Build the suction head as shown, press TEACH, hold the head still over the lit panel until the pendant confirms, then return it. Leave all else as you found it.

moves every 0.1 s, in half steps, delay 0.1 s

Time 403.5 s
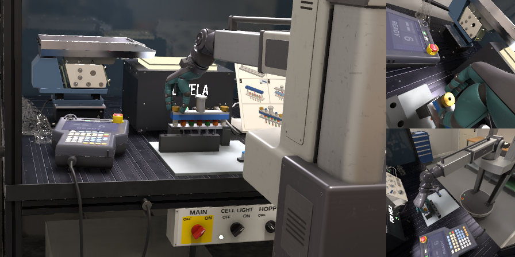C514 R492602716501600500431500572029t515525622i523569623m506569623r492531578l482532570e523549675

Rt500504500i500493499m500494499
Rt500504500i500493499m500494499
Rt500504500i500499500m500499499
Rt500501500
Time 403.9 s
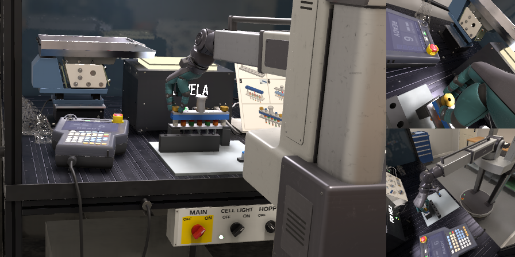C514 R492602716501600500431500572020t515529622i524563623m506564623r492531578l482532570e523549675

Rt501512496i499493499m499492497r500499498l501500499
Rt503525489i498485496m499485494r500499496l502500497
Rt504535482i497480494m499480491l502499496
Rr500499496l502499496
R502500500502502500500t503535482i497481494m499481492r500499496l501499496
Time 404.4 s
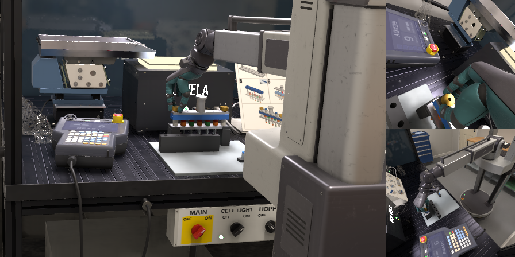C514 R492602716501600500431501573017t517531622i524562623m506563623r492531576l483531567e523549675

R502500500502514500500r500499496l501499496
R502500500500528500500r500499496l501499496
R502500500500536500500t502534482i495482494r500499496l501500496
R502500502502536500500m502482491r500499496
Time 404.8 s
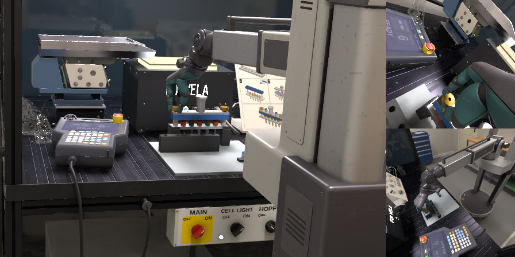C514 R492602716501600500439500579014t516532622i526560622m503561623r492529572l484530562e522549673

R502500502502522500500t505534482r500499496l500500498
R502500500500508500500r500499496l500500498
R502500500
hold
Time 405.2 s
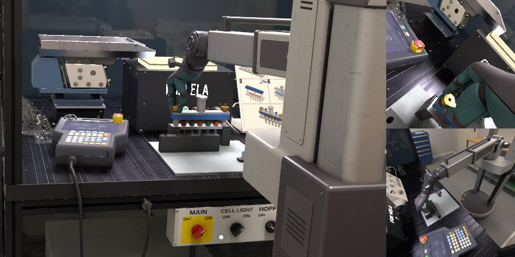C514 R492602716500600501454499589014t513532621i525560622m509563623r492528568l483530559e519550670

Rt508530485i496485495m496481491r500500497l500501499
R502500500500506500500t507524490i497489497m496485494
R502500500500514500500m497484493
R502500502498516500500t508527487i496486496m499483492r500501498
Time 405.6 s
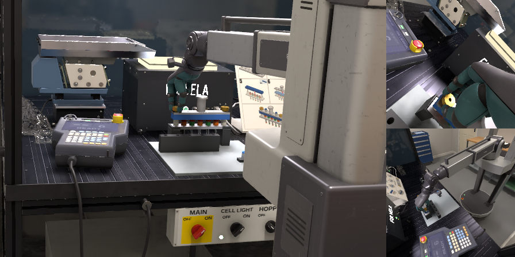C514 R492602716501600501456499590014t512532621i525560622m506563623r492528565l483531556e518550670

R502500502498516502500t510531485i496485495m499481491
R504500501500512500500t511534482i496484495m498479490
R504500501500508500500
R504500501500508500500
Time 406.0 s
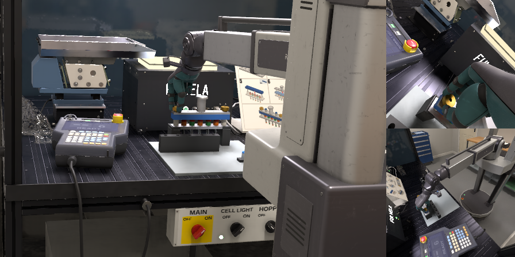C514 R492602716500600501464499593013t511533621i524559622m501562623r492529564l483531556e516550669

R502500500500500500500t513534482m506479490
hold
hold
hold
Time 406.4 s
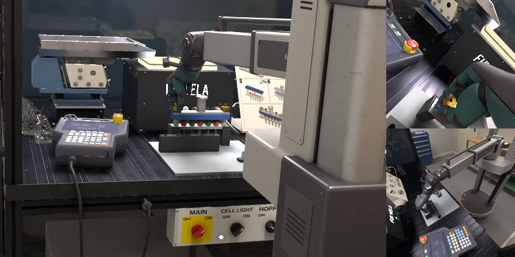C514 R492602716500600502464499593013t511532621i524558622m499562623r492529564l483531556e516550668

hold
R504500501498476500500i497484494m506479488
R504498501498456500500t510525489i497489496m506482490
R502498502500466500500t502508498i498495499m502496499
Rt496499500i499498500m496501501r500500501
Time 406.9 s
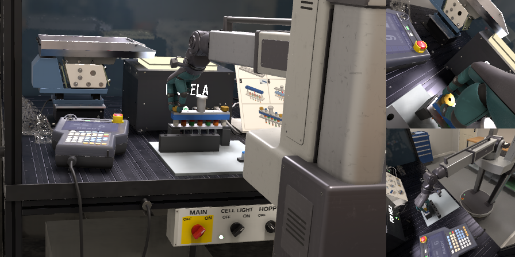C514 R492602716501600501446499584014t516532621i525561623m504561623r492529564l483531556e520550671

Ri499498500r500499500
Rt496499500m497503500r500500499
Ri499499500r500500499
Rt500498499i500503500m500504499r500501502l500500502
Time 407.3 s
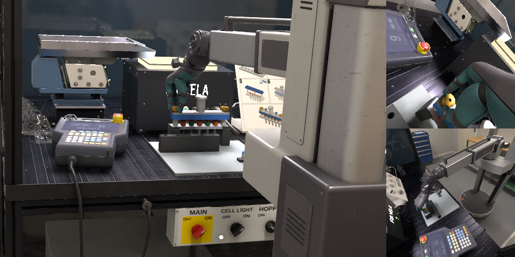C514 R492602716501600501445499583017t511530622i524562623m499563623r492528564l483531556e520550671

Rt502495499i500508500m502507500r499501505l500500506
Rt503492500i500513500m504510500l500499507
R502500500i499512499m505509500r499502509l500501506
Rt502496501i500505499m504504500l500500504
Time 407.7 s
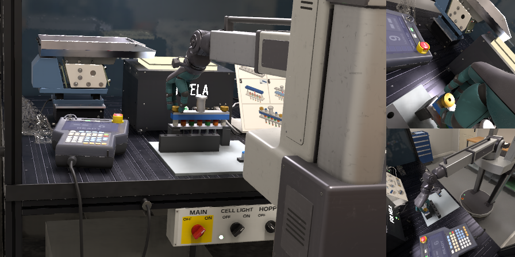C514 R492602716501600501445499583033t513524621i524571624m502572623r492529570l483530562e520550672

Ri500500499m503500500r500502506
Rt501500500i500498500l500501506
Rm501499500r500500502l500502506
hold
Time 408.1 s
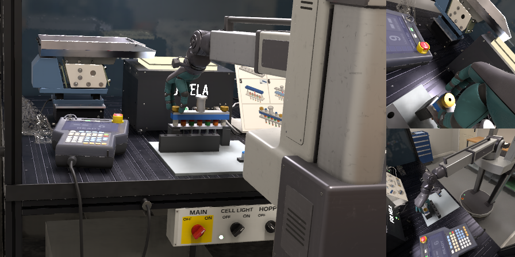C514 R492602716500600501445499583037t515522622i524574622m506574623r492531577l483531567e520550671

hold
R502486500l500500501
R502472500
R502470500
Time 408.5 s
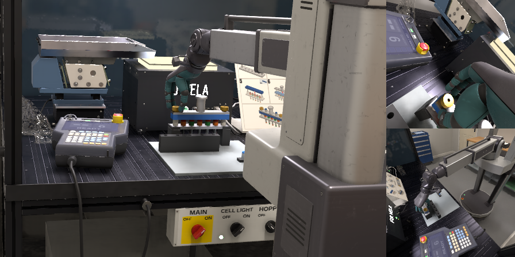C514 R492600716500600501445499583036t515522622i524573623m506573623r492531578l482532570e520549671

R502476502
R502486502
hold
hold
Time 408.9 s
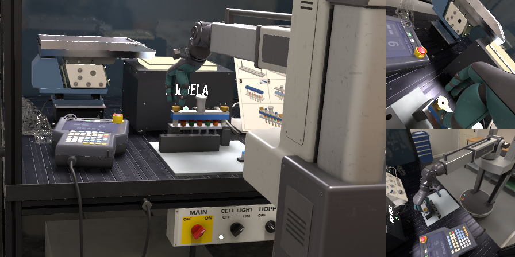C514 R492596716500600501445499583036t515522622i524573623m506573623r492531578l482532570e521544671

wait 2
Rt500499500i500501500m500499500
Rt500492502i499509501m500492497
Rt500481502i496520499m499479489
Rt501475501i496526497m500468473
Rt501476498i495521495m500475472
Rt500485498i495512496
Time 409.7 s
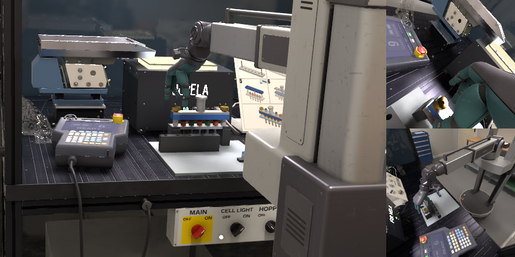C514 R492596716500600501445499583055t515501624i520596621m505546605r492531578l482532570e521544671

Rm501494488
Rm501496493
Rt500499500
R504488501t500503500i500497501m500499498
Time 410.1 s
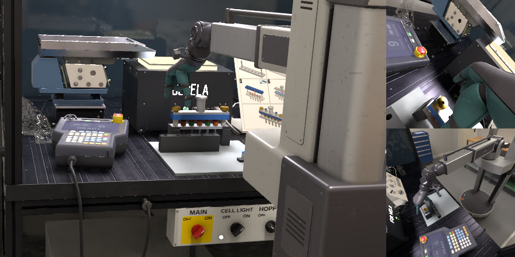C514 R492596716500600501445499583064t515491622i516604618m506537588r492531578l482532570e521544671

R507464497t500507500i500494502
R527456489500502502500t500510500i499491503
R556464474498508502500t500511500i499490503
R579482460498512500500t500511500i500490502
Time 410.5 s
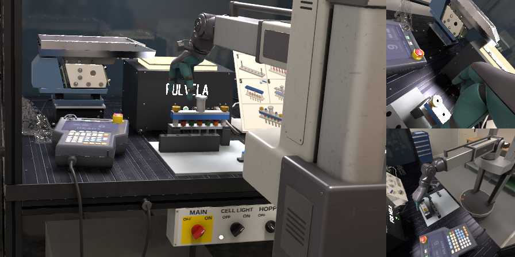C514 R496589714500600501446499584052t515499622i515596621m506536587r492531578l482532570e523540670

R588500454500514500500t500511500i500489502
R592512455500514500500t500510500i500489501
R594516455498514500500t500507500i500491501
R594516455498514500500t500505500i500491500
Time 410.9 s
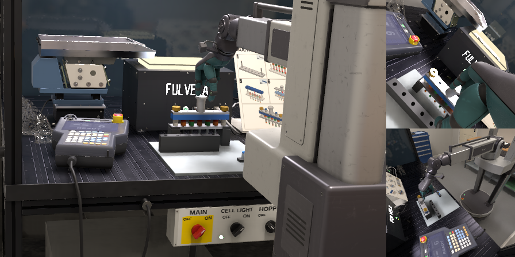C514 R514590704499600501455499589033t515511622i515583623m506536587r492531578l482532570e537539659

R592518455498514500500t500504500i500490500
R592518455498514500500t500505500i500491500
R592516455498514498500t500507500
R590524456498514498500t500508500i500495500
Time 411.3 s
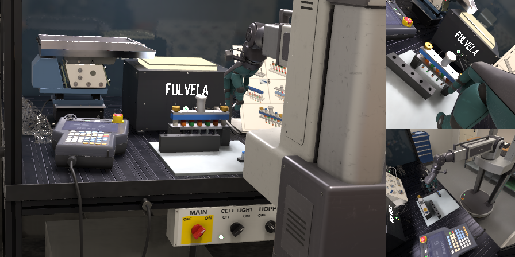C514 R534593694499600501464499593021t515517622i515572623m506536587r492531578l482532570e552542647

R583540459498514500500t500507500
R567560468498512500500t500498499i500496499
R545576480t501504498i501491499m500500498r500500498l500500499
R524576490t500503500i500501500m500501500r500500499l500500501
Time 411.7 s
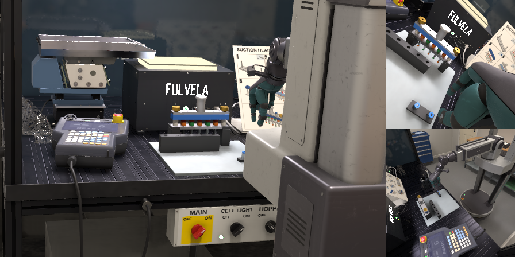C514 R550603686499600500473500596014t515522622i515567623m506536587r492531578l482532570e565548637

R511558496t500505500i500499500m501500500l500500501
R502534500t501511498i501492499m500499497r500499497l501500498
R500514502t500501500i500502500m500500501r500500501l500501501
Rr500500501
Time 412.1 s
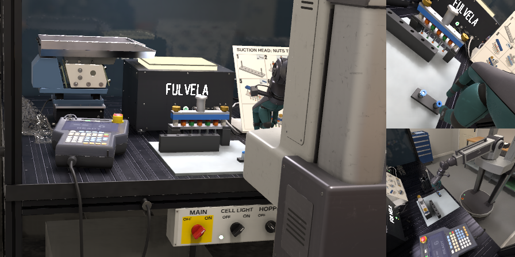C514 R552613685500600500473500596002t516531621i516561622m507536585r492531577l482532569e567558636

hold
Ri499503500
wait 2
R500502502
hold
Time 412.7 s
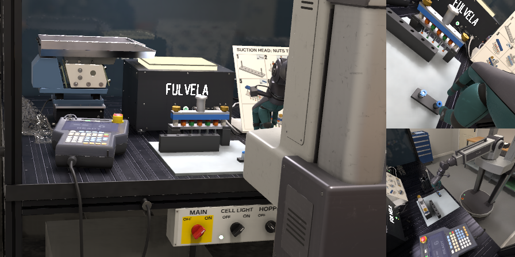C514 R552613685500600500473500596009t515527622i515568623m506536587r492531579l481533571e567558636

hold
R500500500
hold
R500504502
R501520504
R503536505
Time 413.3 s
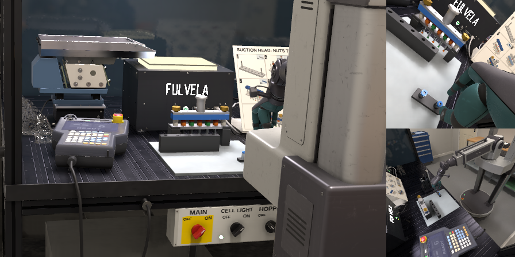C514 R551614685500600500473500596009t515527622i515568623m506536587r492531579l481533571e567559636

R504544503
R502540502
R500530502
R500520502
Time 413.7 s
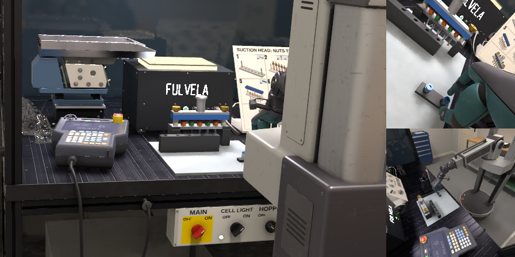C514 R552623686500600500473500596010t515527622i515568623m506536587r492531579l481533571e567565636

hold
hold
hold
Rt500503500i501496499
Rt500505500i501494499
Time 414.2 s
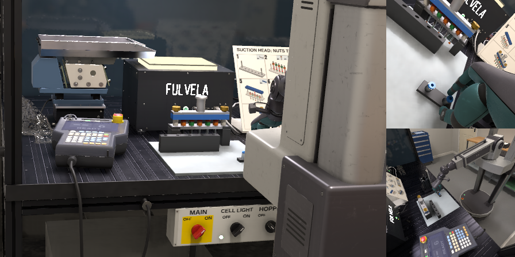C514 R552624685500600500473500596009t515527622i515568623m506536587r492531579l481533571e567567637

Ri501496499
Rt500504500i500501500
Rt500504500
Ri499503501
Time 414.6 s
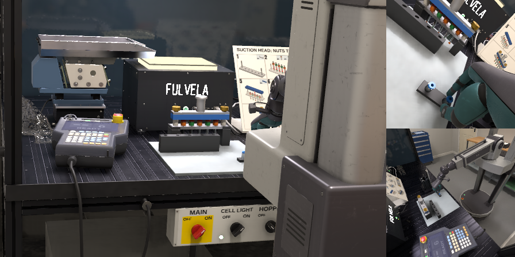C514 R552624686500600500473500596002t515533622i516564622m506536587r492531579l481533571e567567637

Rt499504500i499507501
hold
Rt500503500
Rt500504500
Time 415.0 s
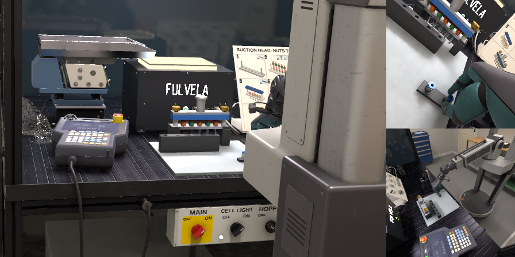C514 R552624685500600500473500596002t515537622i515570623m506536587r492531579l481533571e567567637

Rt500499500i500496500
Rt501504498i501490499m500499499r500500498l501500499
Rt501508497i502486498m500498496r500499496l501499496
Rt501512495i502485497m500498496l502499496
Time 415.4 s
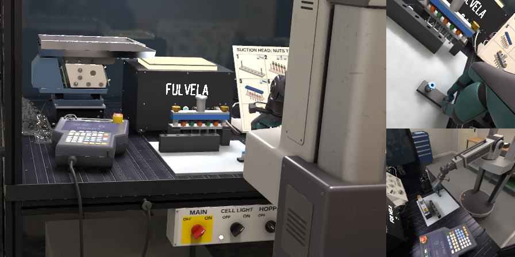C514 R552624685500600500473500596000t515538621i515565623m506536587r492531578l482533570e567567637

Rt501512495m500498496r500499496l502499496
Rt502514495i502488497m500498496r500499496l502500496
Rm500498496r500499496l501499496
Rm500498496r500499496l501499496
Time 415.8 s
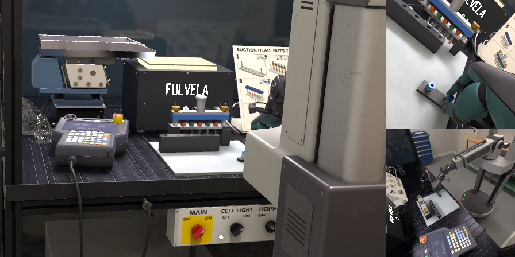C514 R552624686500600500473500596000t515539621i516563622m506534582r492530573l483531564e567567637

Rm500499496r500499496l500499496
Rm501499496r500499496l501500496
Rm501499496r500499496
R500488502m500499496r500499496l500500498
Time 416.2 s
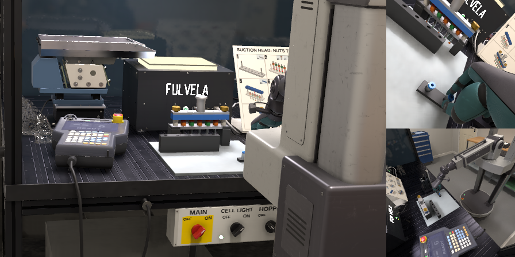C514 R552624685500600500473500596000t516539621i516563622m507533579r492529569l484531559e567567637

R499468504m500499496r500500496l500500498
R489448514m500499496
R473440535t501513495m500499496r500500497
R457444555502500500500
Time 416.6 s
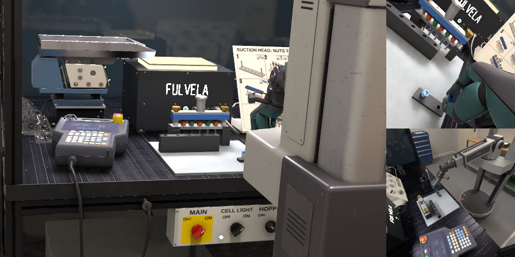C514 R550616687500600500473500596000t516540621i516563622m507532574r492528565l483531557e566562637

R446454567m500500497r500501498
R441460572504500501500
R441462574
R441464572504500501500
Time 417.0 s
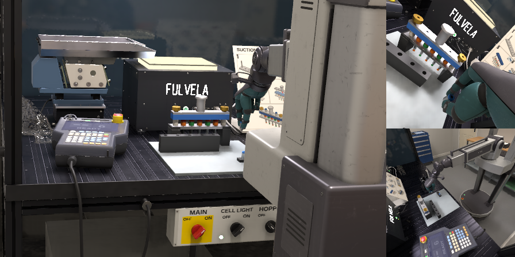C514 R539607702500600501473498596000t515540621i516563622m507532571r492529564l483531556e557554650

R441464572
R442464570504500501500
R444466569
R454478556
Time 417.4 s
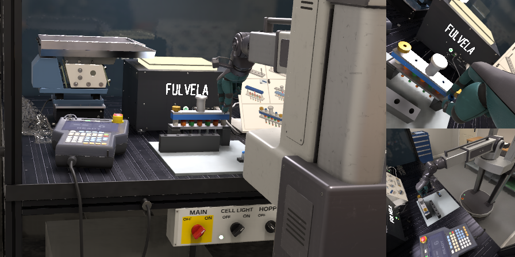C514 R526599717500600503473497596000t515540621i516563622m507532571r492529564l483531556e546548664

R472496537504500501500
R488506518
hold
R500502500
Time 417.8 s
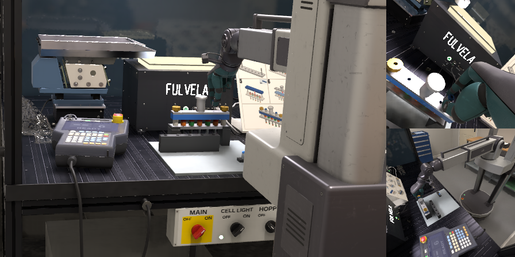C514 R520598724500600505473495596000t515540621i516563622m507532571r492529564l483531556e539547672

hold
hold
R500502500502500500500
R498504498504500501500
R497504495506500501500
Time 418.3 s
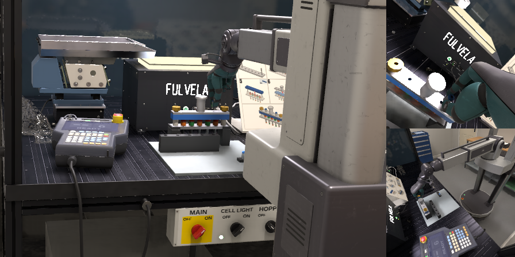C514 R520598723499600505473495596000t515540621i516563622m507532571r492529564l483531556e539548671

R498504498
R500506500
R502508502
R502508502
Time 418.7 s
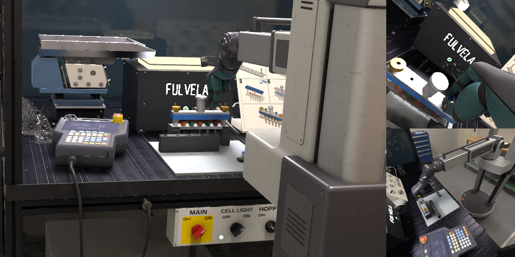C514 R520599723499600508473492596000t515540621i516563622m507532571r492529564l483531556e539549670

R502506500
R502504500
hold
hold
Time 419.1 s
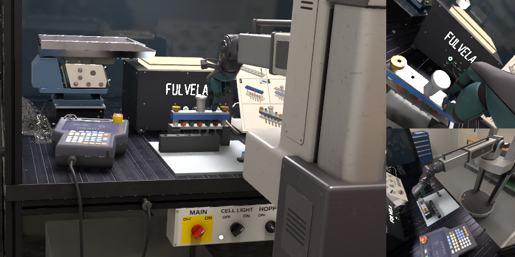C514 R520601723499600508473492596000t515540621i516563622m507532571r492529564l483531556e539550670

Rt502513494m500500499
hold
R500502500t503515493i502485496
R500504500t503515493
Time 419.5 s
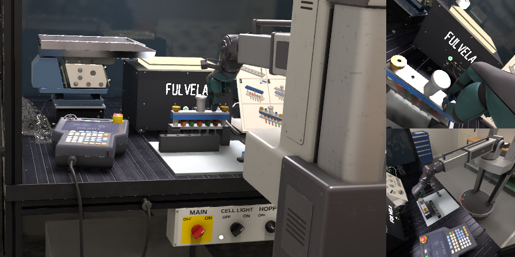C514 R520601723499600508473492596000t515540621i516564622m507532570r492529564l483531556e539550670

R502506502
R502506502
R500506500
R500508500
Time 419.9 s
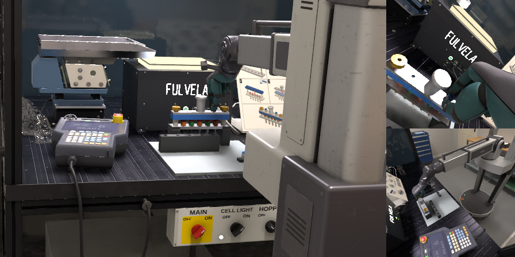C514 R520601723499600508473492596000t516540621i516563622m507532570r492529564l483531556e539551670

R500510502
R500512502
R500514502
hold
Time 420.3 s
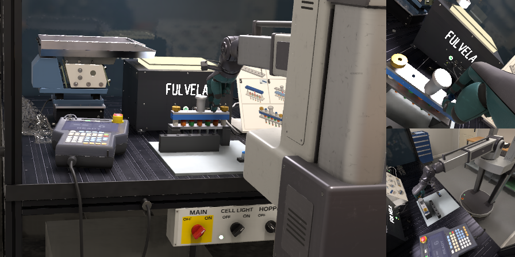C514 R520602723499600508473492596000t516541620i516564622m507532570r492529564l483531556e539551670

R499502504
hold
R500502502
hold
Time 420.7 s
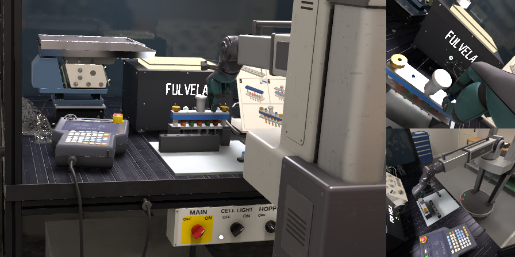C514 R520602723499600508473492596000t516541621i516564622m507532570r492529564l483531556e539551670

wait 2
Rt501511496i501488497
Rt500504499i500496499
Rt500499500i500501500r500500501
Rr500500501
Rt500499500r500500499
Rt500499500i500501500r500500499
Rt500496500i500503500
Rt501495500i501504500
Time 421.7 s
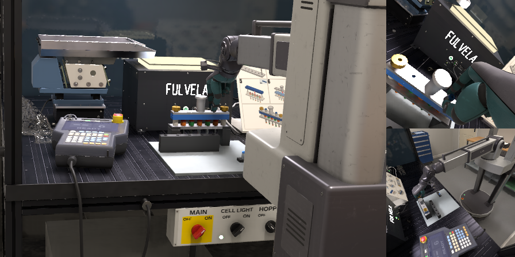C514 R520602723499600508473492596000t515539621i516566623m507532570r493529565l483531556e539551670

Rt501495500i500502500
Rt501495501m500500502r500500501l500500501
Rt499494501m500501507r499501507l500500502
Rt499493501r499501506l499501507
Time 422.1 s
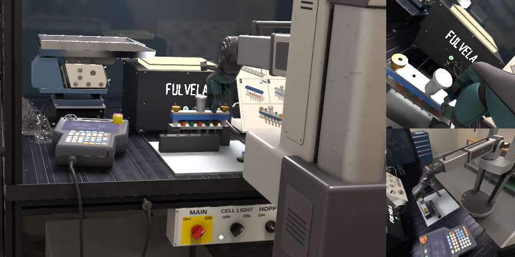C514 R520602723499600508473492596002t516534621i516569623m507532571r493529566l483531557e539551670

Rm500503511r499502509l500500509
Rm500502506r499502507l500500509
Ri500499500m499502505r500501503
Rm499501503r500501503
